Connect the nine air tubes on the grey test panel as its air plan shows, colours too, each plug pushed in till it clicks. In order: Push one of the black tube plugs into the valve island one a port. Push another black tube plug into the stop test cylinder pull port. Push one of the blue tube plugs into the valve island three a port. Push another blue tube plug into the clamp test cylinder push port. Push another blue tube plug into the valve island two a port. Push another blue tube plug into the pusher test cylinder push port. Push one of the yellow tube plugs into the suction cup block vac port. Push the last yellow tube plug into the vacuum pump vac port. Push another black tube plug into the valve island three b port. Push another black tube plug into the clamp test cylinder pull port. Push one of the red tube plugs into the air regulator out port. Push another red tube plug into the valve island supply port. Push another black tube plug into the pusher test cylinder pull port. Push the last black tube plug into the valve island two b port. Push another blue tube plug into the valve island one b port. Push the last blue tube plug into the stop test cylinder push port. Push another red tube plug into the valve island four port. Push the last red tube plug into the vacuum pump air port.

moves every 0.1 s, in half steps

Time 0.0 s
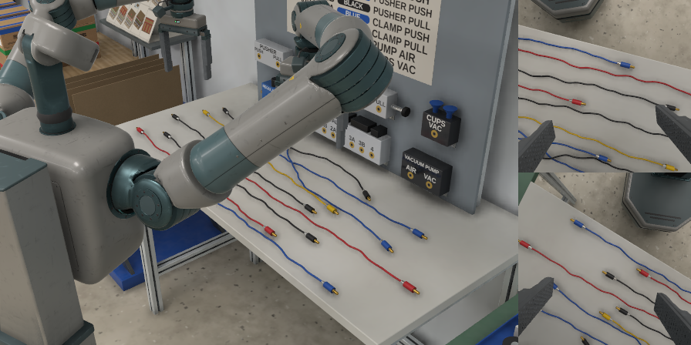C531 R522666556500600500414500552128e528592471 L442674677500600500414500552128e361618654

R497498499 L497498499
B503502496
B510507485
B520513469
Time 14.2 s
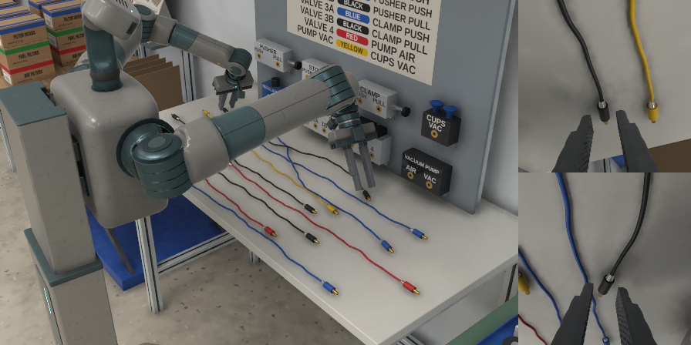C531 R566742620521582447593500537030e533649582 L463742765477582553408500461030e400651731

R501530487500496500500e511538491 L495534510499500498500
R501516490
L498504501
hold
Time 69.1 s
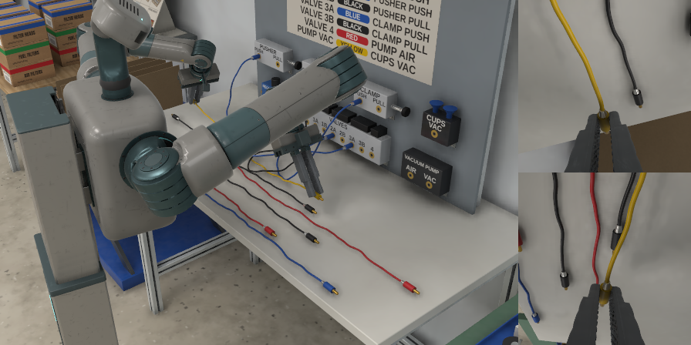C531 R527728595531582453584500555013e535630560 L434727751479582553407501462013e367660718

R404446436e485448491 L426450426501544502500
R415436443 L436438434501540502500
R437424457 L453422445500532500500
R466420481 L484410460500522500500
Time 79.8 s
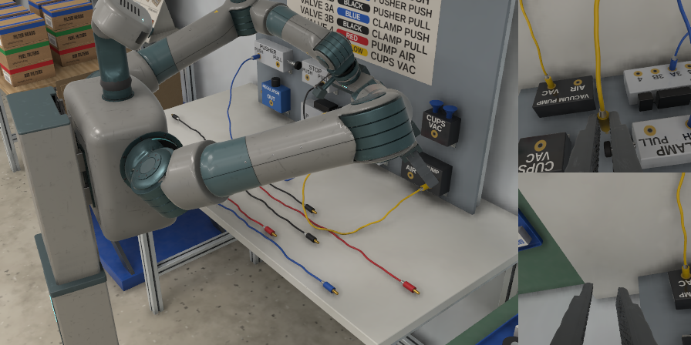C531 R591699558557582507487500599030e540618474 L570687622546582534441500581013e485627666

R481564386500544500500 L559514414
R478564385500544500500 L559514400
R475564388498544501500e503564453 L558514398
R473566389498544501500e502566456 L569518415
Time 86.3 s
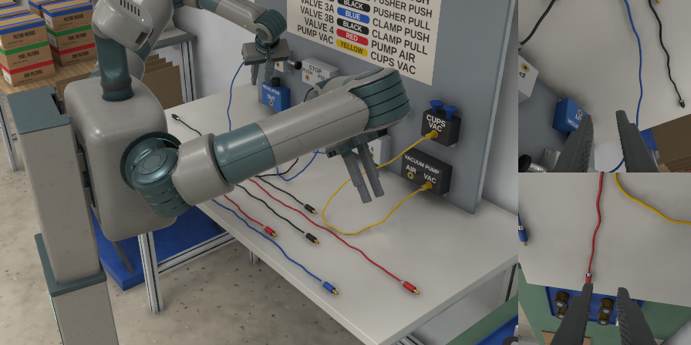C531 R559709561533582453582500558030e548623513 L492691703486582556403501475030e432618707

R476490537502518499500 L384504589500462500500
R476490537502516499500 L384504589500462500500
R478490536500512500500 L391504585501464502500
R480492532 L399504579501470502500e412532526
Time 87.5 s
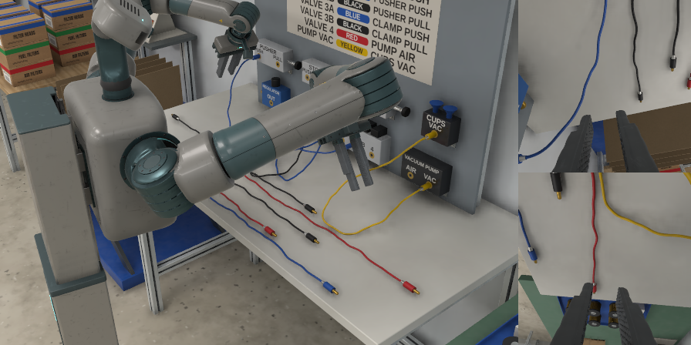C531 R554708569528582450587501550030e546623524 L466693724472582550413500450030e405627717

R500498496 L498498494
R500498493 L500496493
hold
hold
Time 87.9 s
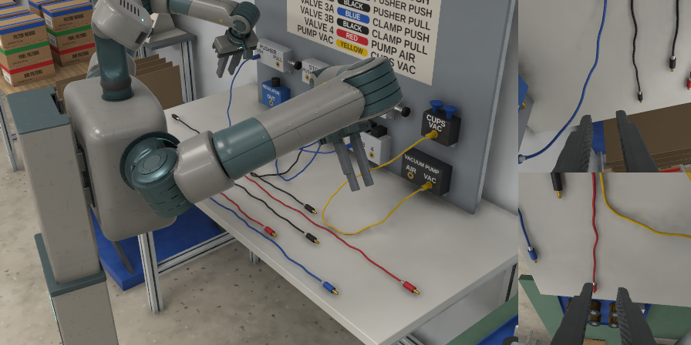C531 R554708569528582450587501550030e546623524 L466693724472582550413500450030e405627717

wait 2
R498494497 L498494497
R498484497e501486502 L498482497e507484500
R498466497e501468502 L498466497e507468500
R499448498e501452502 L498446497e507450500
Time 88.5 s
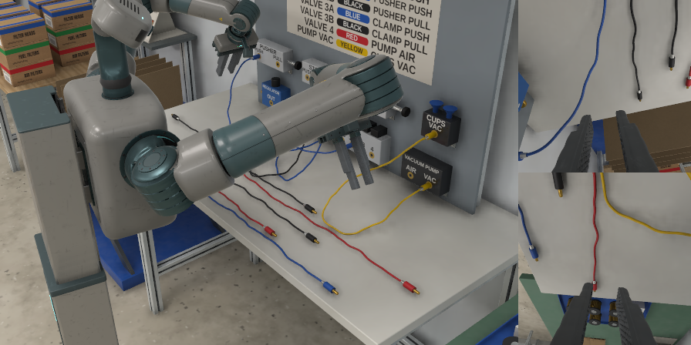C531 R554705569528582450587501550030e546620523 L466691724472582550413500450030e405625717

R498434497e500442500 L498434497e506440498
R499430498e498438501 L498428497e506438498
R500430496e498438501 L501430497e506438498
R501436497e500442500 L501434497e506440498
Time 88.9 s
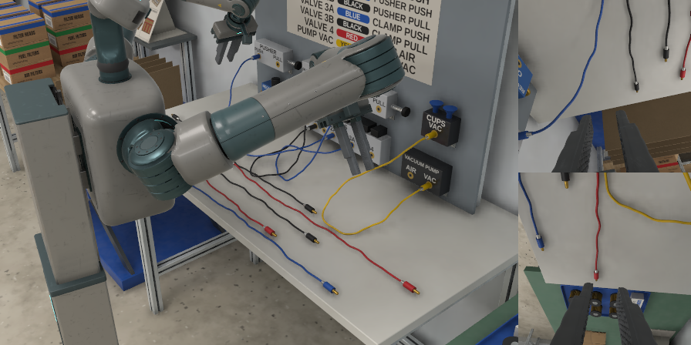C531 R554695569528582450587500550030e546610523 L466680724472582550413500450030e405616717

R501442497e501446502 L501440497e506442498
R499444498e501448502 L498442497e507444500
R498446497e502448503 L498446497e507446500
R498454497e503452505 L498454497e508448502
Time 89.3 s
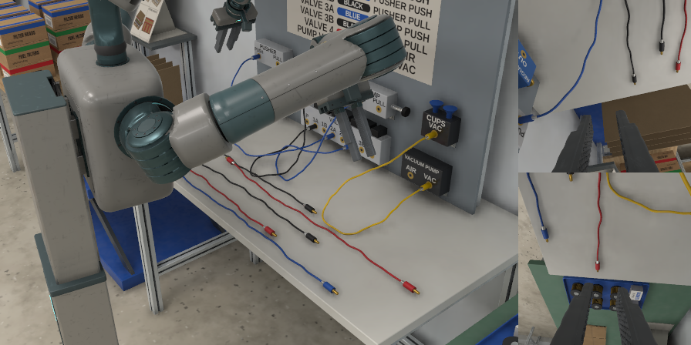C531 R554686569528582450587501550030e546601523 L466671724472582550413500450030e405606717

R498470497 L498468497e507462500
hold
hold
hold
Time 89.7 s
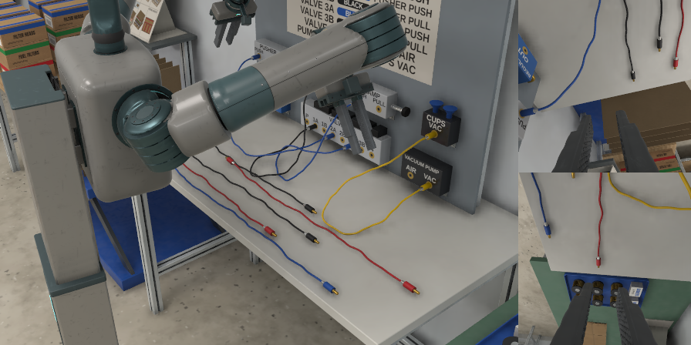C531 R554682569528582450587501550030e546597524 L466668724472582550413500450030e405602717

hold
hold
hold
B498505502
B493517507
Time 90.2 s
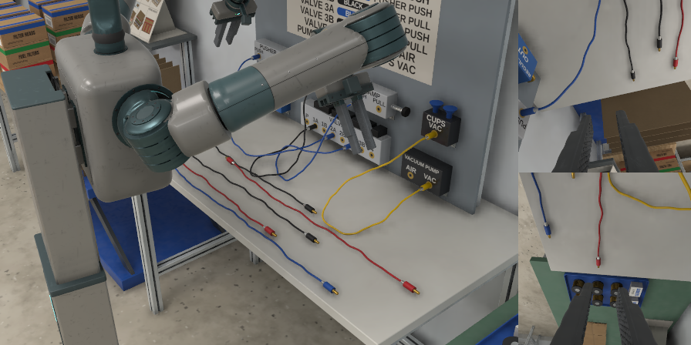C531 R554682569528582450587501550030e546597524 L466667724471582550413500450030e404602717

B487531512
B481544517
B478551520
B477554521
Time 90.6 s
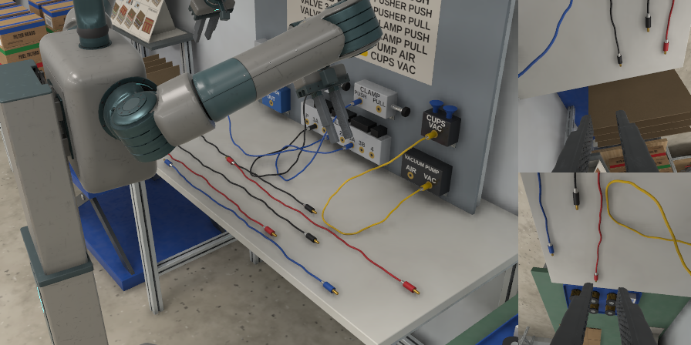C531 R540682588531582451584501554030e533597542 L444667738469582549416500446030e383602729

B479550520
B482542517
B487529512
B494514506
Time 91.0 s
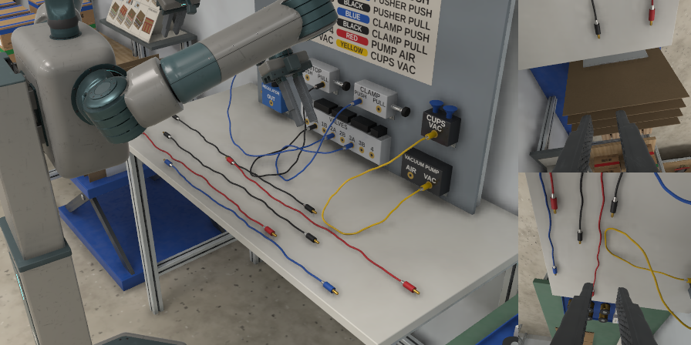C531 R523682608533581452582500558030e520597561 L420668754467582547418500442030e361601740

hold
hold
hold
hold
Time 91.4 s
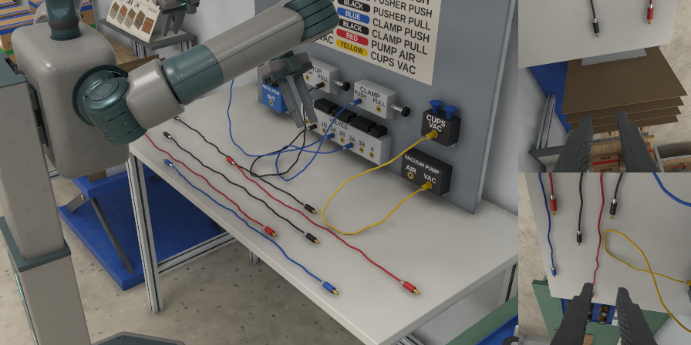C531 R524683607533582453581501558030e519597562 L421667753467582547418500442030e360601741

hold
hold
hold
hold
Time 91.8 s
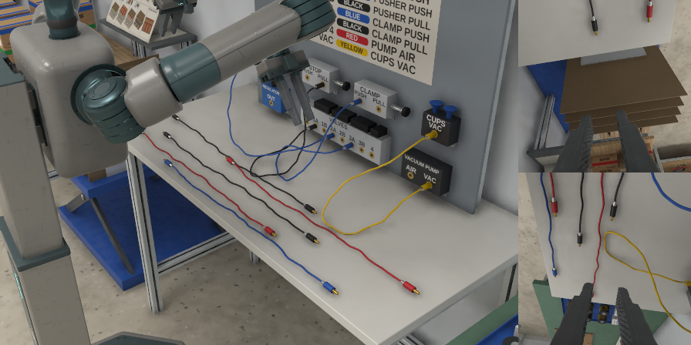C531 R522682609534582453581500558030e519597562 L419667754467582547419500442030e359602741

R503522493 L505526492
R503544493 L503558493
R501570494 L501594494
R502586496 L502614496
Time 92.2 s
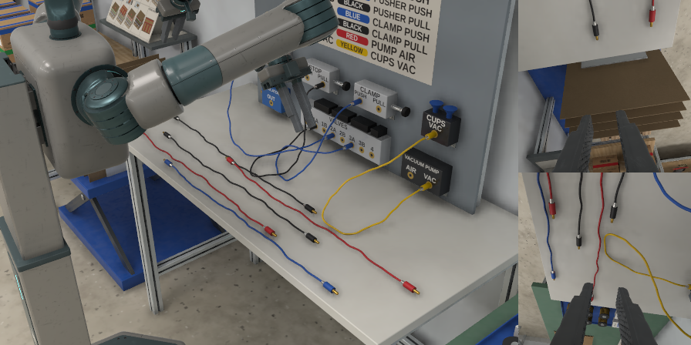C531 R523688608533582453581501558030e520600563 L420675753467582547418500442030e361605742

R501598494 L502624496e534546512
R501602494 L501626494e535548511
R501604494 L500626493e533546510
R500602496 L500626493e539550508
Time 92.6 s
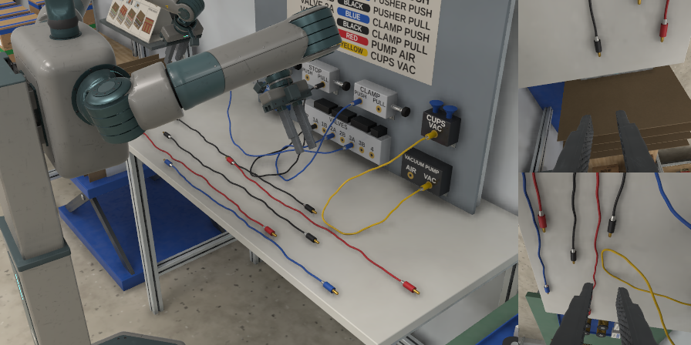C531 R523702608533581452581501558030e522611566 L421692753466582547419500442030e366612744

R500604496 L498628494e537568509
R500602496503500501500 L500628496e533578510
R500604496 L500628496
R501600497 L501626497e528582506
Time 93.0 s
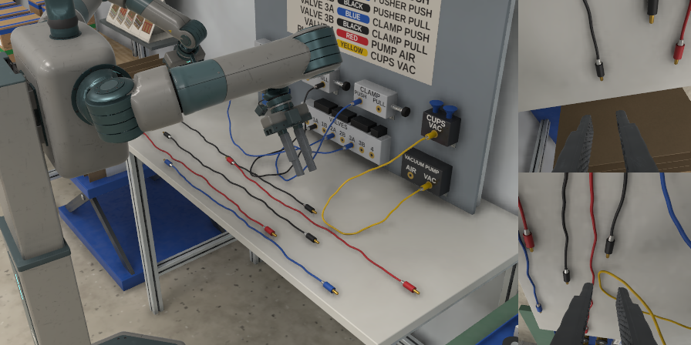C531 R524719607533582452582501558030e524622569 L421714753466582547419500442030e371623745

R501592497e501552513 L500616496e525582503
R500578496502500499500e497554518 L500602496e520572501
R498552497 L498568497
hold
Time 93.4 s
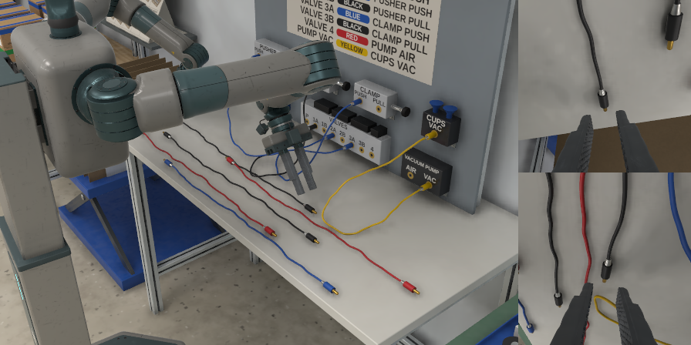C531 R524734607533582453582500558030e523631572 L421734753466582547419500442030e375634746

hold
hold
hold
R501522494500500500494 L493522507
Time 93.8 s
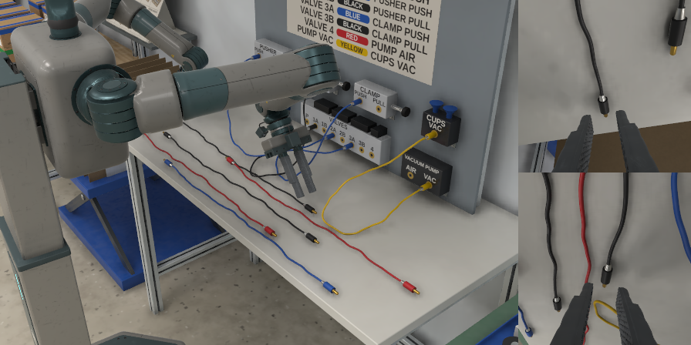C531 R524735607533582453582500558030e523632572 L421735753467582547419500442030e374635746

R506542491 L486544516e497532499
R509556487 L482556521e490550499
R510550486 L485550517
R504534488 L489534509
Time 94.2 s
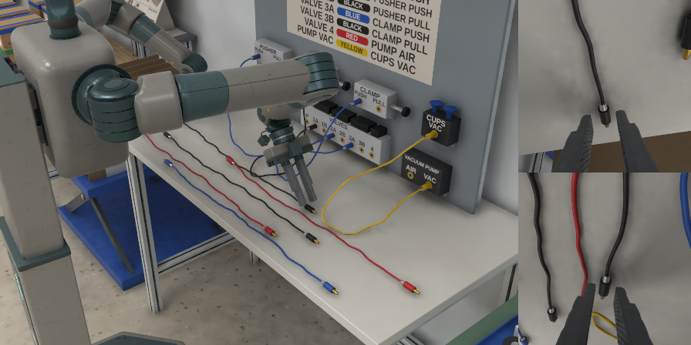C531 R525743606533582453582500558024e523637572 L419743756466582547419500442030e373641746

R502520492
hold
hold
hold
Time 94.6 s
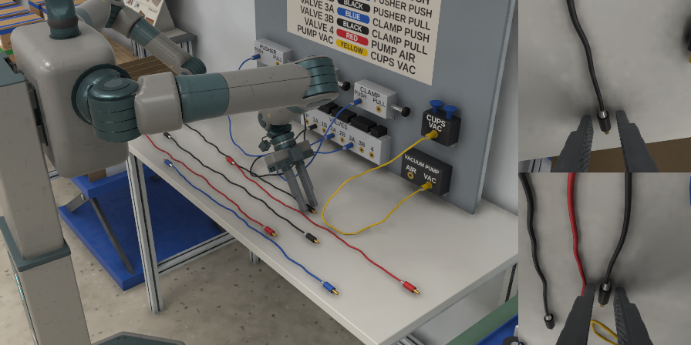C531 R525745605533582453582500558024e523639572 L418745756467582547418500442030e372643746

R499498498503500501476 L499498498500500500470
hold
hold
R500498496500500500500
